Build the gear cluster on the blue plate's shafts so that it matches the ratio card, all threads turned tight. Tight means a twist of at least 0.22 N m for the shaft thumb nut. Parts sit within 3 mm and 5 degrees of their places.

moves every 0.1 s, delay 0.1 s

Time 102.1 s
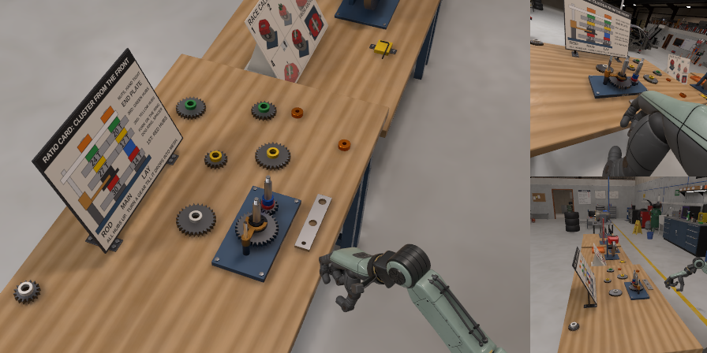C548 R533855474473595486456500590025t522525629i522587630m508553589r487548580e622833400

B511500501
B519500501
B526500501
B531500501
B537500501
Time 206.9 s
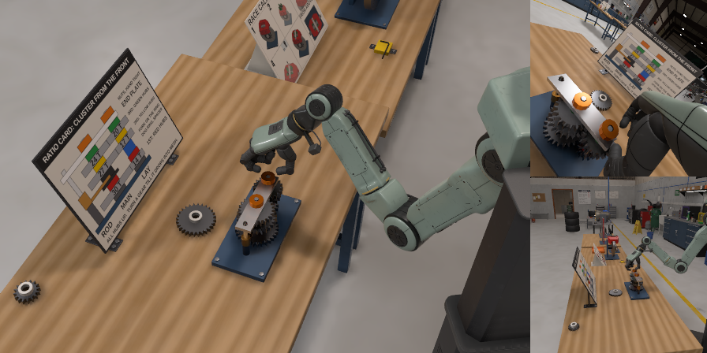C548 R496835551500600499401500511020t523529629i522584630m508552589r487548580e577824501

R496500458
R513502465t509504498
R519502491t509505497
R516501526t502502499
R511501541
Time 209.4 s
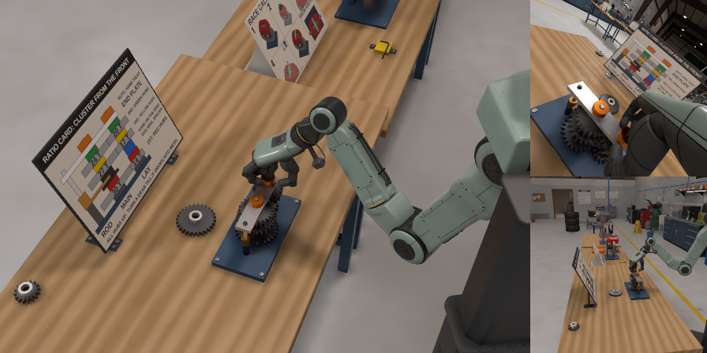C548 R498835541499600500401499510020t522530628i523586631m508552589r487548580e581827495

R480501516i500494498
R479499481i500499499
R490499458
R508501461t508502500
R519502480t514505498
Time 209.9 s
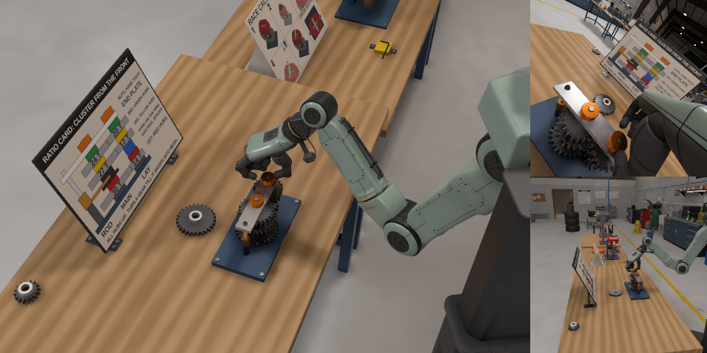C548 R494835542500600499401500511023t515526630i523583630m508552589r487548580e577825498

R517502515t504502499
R509501540t500501500
R493501537t499500500
R480501515i500494499
R481499481i500498500
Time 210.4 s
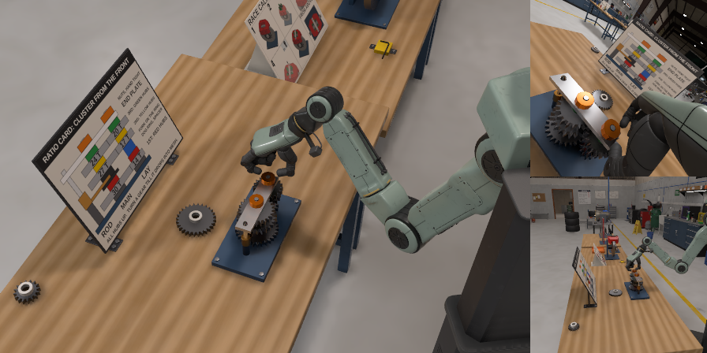C548 R496836551500600499401500511019t523530629i523584630m508552589r487548580e578825500

R491499459
R506500462i500501500
R515501482t510505498
R515502517t503502499
R508502541t501500500
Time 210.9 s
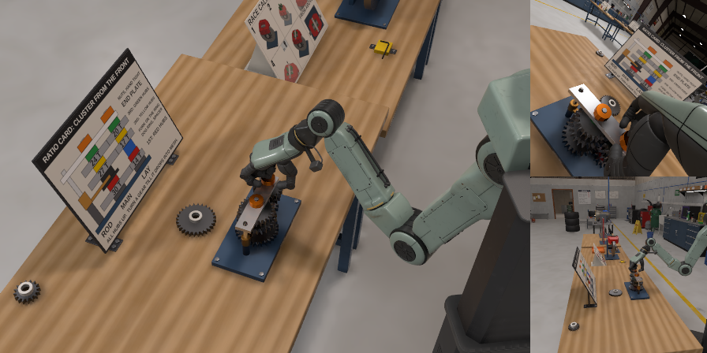C548 R497836540500600500401500511019t523529629i523584630m508552589r487548580e580827494

R495501535t500499500i500498500
R484500512t499499500i500496499
R484499480i500499500
R492499459
R504501463
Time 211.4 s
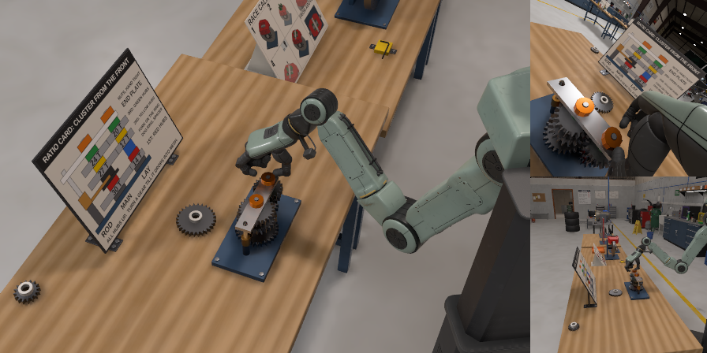C548 R494836548500600499401500512021t517527629i523583630m508552589r487548580e577824499

R511502486t507504498
R513502520t502501500
R508500542t500501500
R497500533t499500500
R487500509
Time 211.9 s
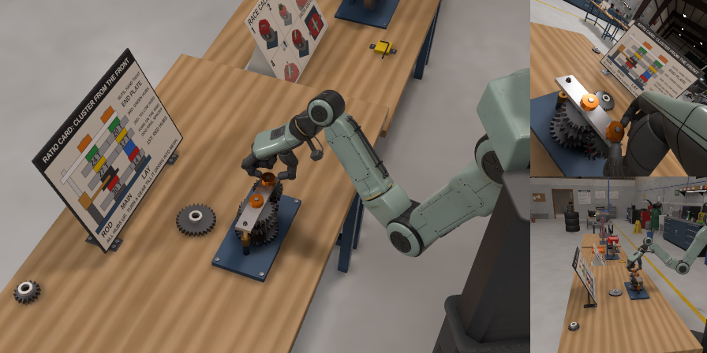C548 R497836550500600499401500511020t523529629i523584631m508552589r487548580e579826498

R486500478
R492499459
R503500465
R510501488t505503499
R512502520t501501500
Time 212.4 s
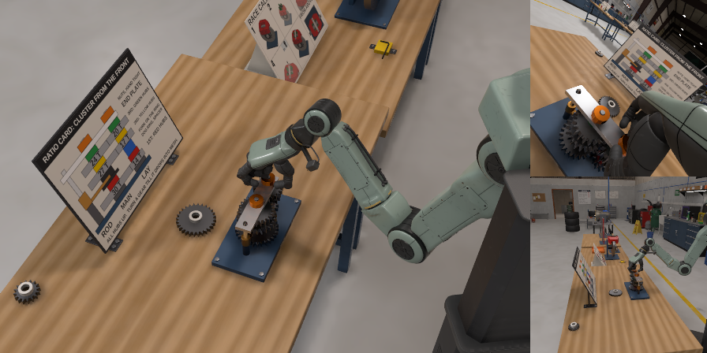C548 R495836539500600500401500511020t522529629i523584631m508552589r487548580e579827495

R508501539
R500500521t499500500
R493500493t499501500i500499499
R493499485t500504500i500501500
Rt500504500
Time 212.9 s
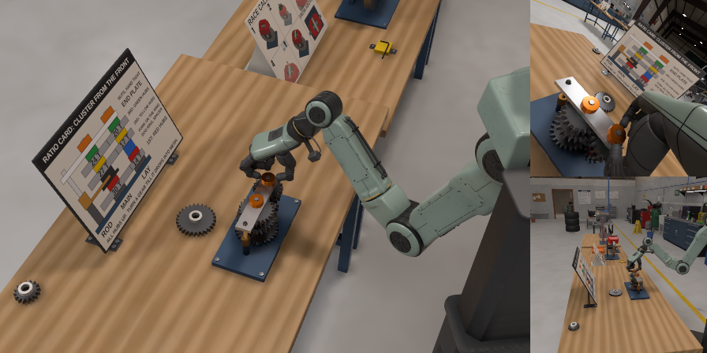C548 R496836545500600499401500511020t522529629i523584630m508552589r487548580e579826498

Rt501502499i500497499r500500499
R499500501500500500500t501509496i501490496m500500497r500500497
Rt502517493i503483493m500500496r500500496
Rt502522491i504480491m500500496r500500496
Ri503482492m500500496r500500496
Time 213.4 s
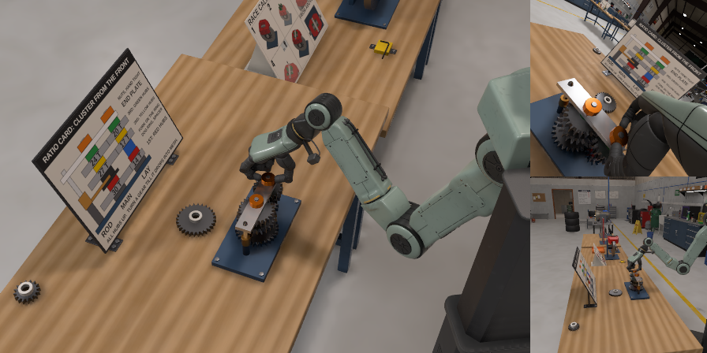C548 R496836545500600500401500511016t523531628i523580629m508552586r487548577e579826497

R499499500500502500500t502523490i503481491m500500496r500500497
R499499500500511500500m500500496r500500497
R499500500500521500500i504480491m500500496r500501497
R499500500500525500500m500500496r500501497
R499499500500522500500
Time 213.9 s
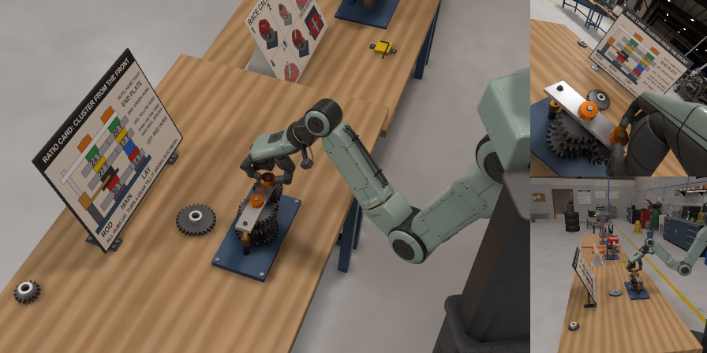C548 R496836545500600499405500532015t520532629i524580629m508552579r487549571e580827494

R499500500500513500500t506523490m500501498r500501497
R499500500501505500500
hold
Rt507523489m500501499r500502499
R499500500499503500500
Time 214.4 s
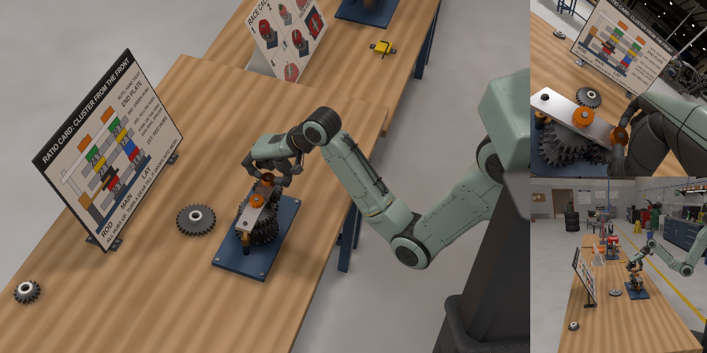C548 R496836545500600500412500547016t519532629i525580630m508553577r487550568e581828491

R499500500499512500500
R499500500500522500500
R499500500500525500500
R499500500500523500500
R499500500500514499500
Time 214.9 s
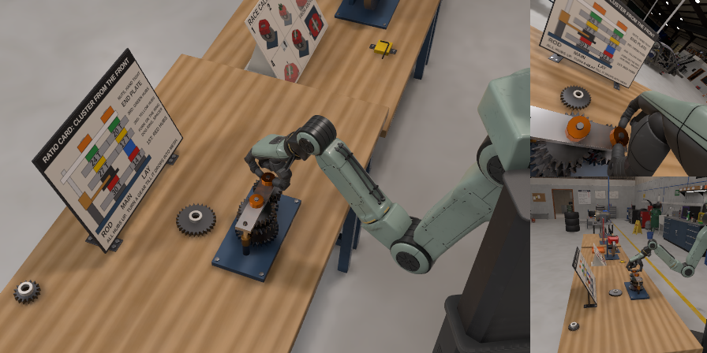C548 R496836544499600500430500571016t518532629i525580630m508554576r487552567e580828488

R499500500500506499500
Rt510523489
hold
R500500501500503500500
R500500501500511500500
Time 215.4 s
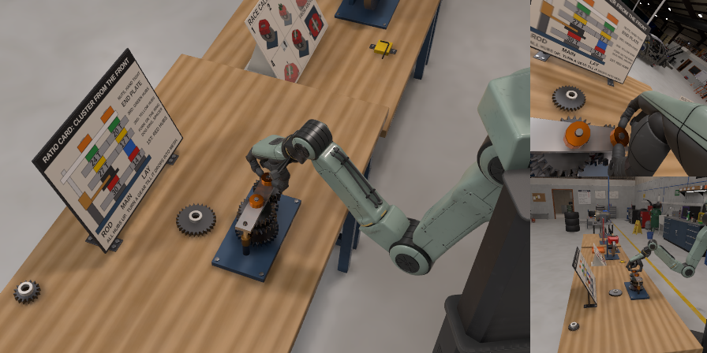C548 R496836544500600500436500577016t518532629i525580630m508554576r487552567e579828487

R500500501499519499500
R500500500499523499500
R500500500500523499500t511523489i501481491
R500500501500515499500
R501500501
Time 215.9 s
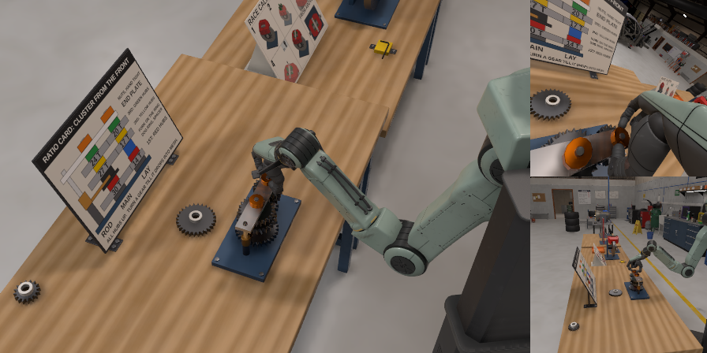C548 R496836544499600500463499593016t518532629i525580630m508554576r487552567e576827486

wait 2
Rt507512496i501490496
Rt499500500i500499500
Rt500499500i500501500
hold
R500500501t500499500i500501500
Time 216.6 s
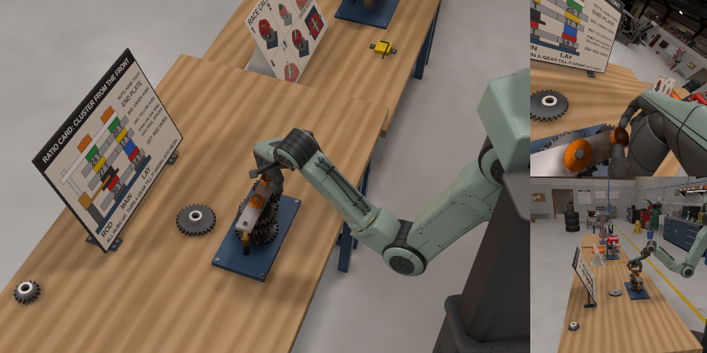C548 R496836544500600500465500594017t518531629i525581630m508554576r487552567e575827486

Rt500499500i500501500
Rt500497500i500503500
Rt500497499
Rt500497499
Rt501499500i499501500m500499503r500499503
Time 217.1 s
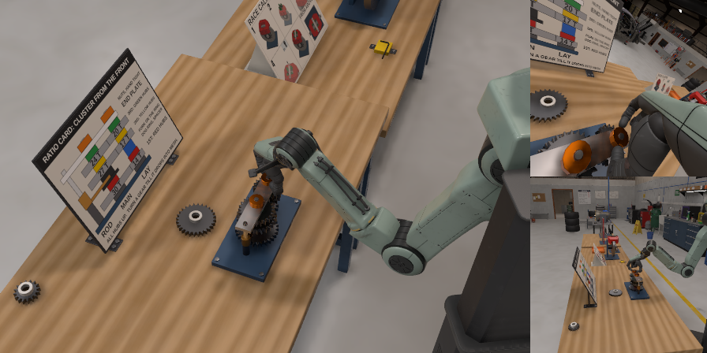C548 R496836544500600500466500594023t518527629i524584630m508554576r487552567e574827486

R500497500t503501500m500498508r500498506
R500491500i498500500m500498509r500499506
R500483500501498501500t502497500i498504500m500500507r500499507
R500477500502493501500t500493505i498508505m500500505r500499506
R501473500504487502500t498491509i497509509m500500504r500498505
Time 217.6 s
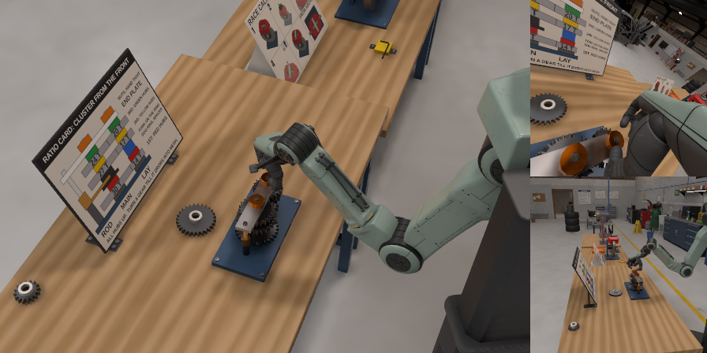C548 R496831545499600501464499593025t521525629i522587631m508552586r487550576e573826487

R501471500506481503500t497494508i498506508
R501471500506477504500t498497504i499503504
R501472500506476505500t499499502
R500473500506477505500t500499501
R500474500505480505500t502499501
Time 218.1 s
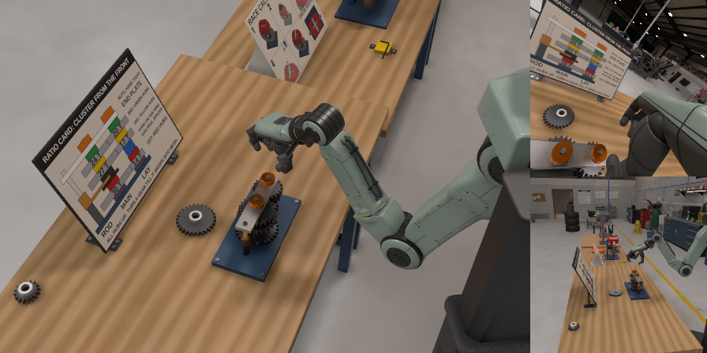C548 R496815545490599510431485571037t518517638i520596640m508552589r487548579e574826490

R500479501503487504500
R500486501501494502500
R500492500500497501500
R500497500
hold
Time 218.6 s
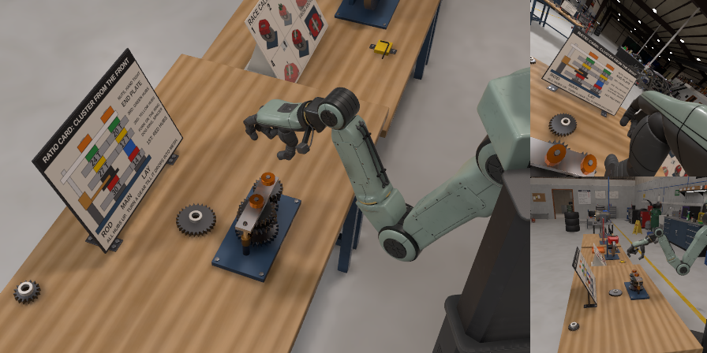C548 R495806545483598512420479556038t520517639i520596640m508552589r487548579e574825494

hold
hold
hold
R500499500
hold
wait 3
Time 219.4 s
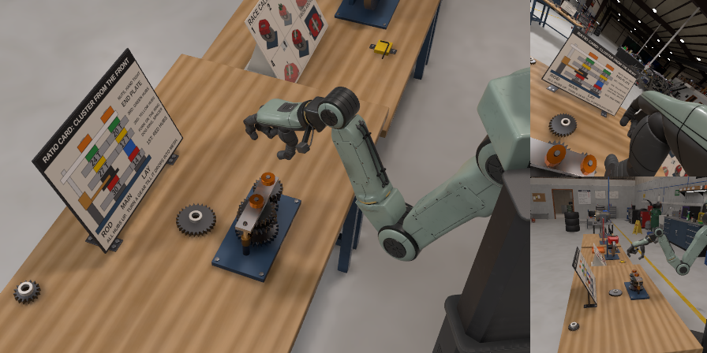C548 R495806545483598512420479557038t520517639i520596640m508552589r487548579e574825495

hold
hold
hold
hold
hold
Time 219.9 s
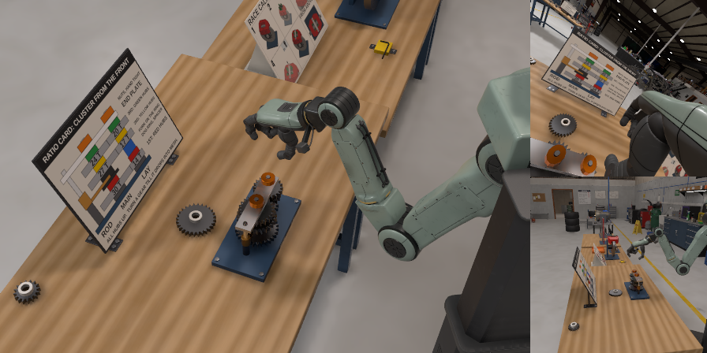C548 R495806545483598512420479557038t520517639i520596640m508552589r487548579e574825495

done
